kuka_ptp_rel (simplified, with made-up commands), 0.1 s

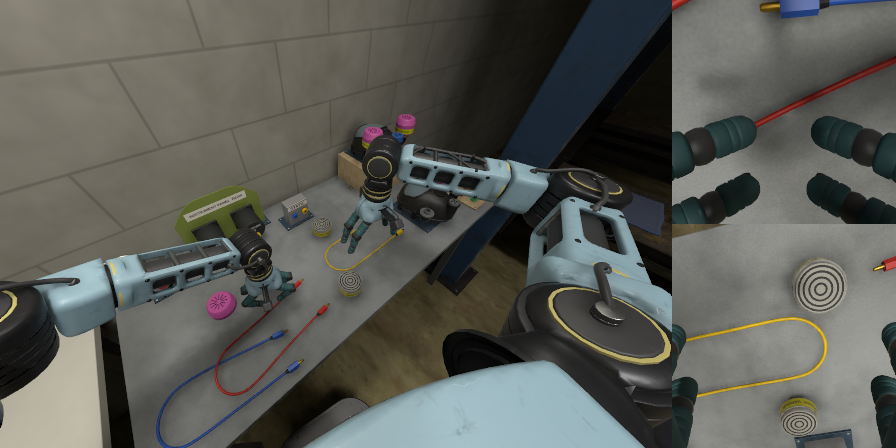R joints 74 72 -74 117 86 -93 -45, 418 -296 226, 0 0 -100, 1 100 0, 112, tips 19 -65 131, 19 65 131, -19 65 131, -19 -65 131. L joints 87 6 -115 79 -88 64 156, 454 -15 78, 0 1 -100, 13 99 1, 26, tips 19 21 110, 19 -21 109, -19 -21 109, -19 21 110. Torso joints 809. Base. Camera 125 -40 669, 60 -32 -73, -47 -88 0

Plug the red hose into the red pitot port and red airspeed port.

R: PTP_REL {A1 -0.89, A2 -1.65, A3 -0.42, A4 2.06, A5 -1.11, A6 0.37, A7 9.46}
R: GRIP(90.8)
R: SET_thumb({thumb_x 0.0, thumb_y 1.2, thumb_z 0.2})
R: SET_index({index_x 0.0, index_y -0.9, index_z 0.1})
R: SET_middle({middle_x 0.0, middle_y -0.9, middle_z 0.1})
R: SET_ring({ring_x 0.0, ring_y 0.9, ring_z 0.1})
L: PTP_REL {A1 -0.11, A2 -0.58, A3 0.34, A4 -0.90, A5 0.20, A6 0.38, A7 -5.61}
L: GRIP(25.3)
